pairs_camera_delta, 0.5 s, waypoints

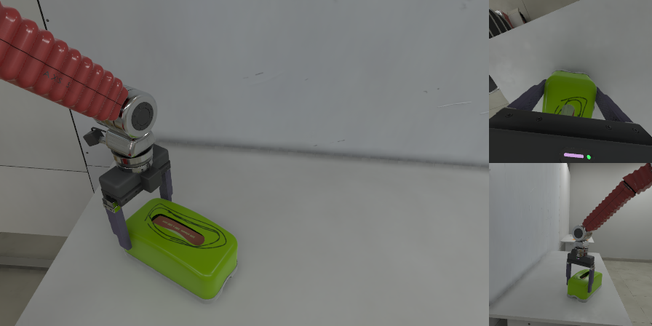R -207 127 668, -6 78 63, 50 -52 69, 113. Camera 585, 8 -79 -61

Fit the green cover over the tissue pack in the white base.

position x=+0 y=+1 z=+1 rotation rx=-0.7 ry=-0.9 rz=+1.0 grip=-3
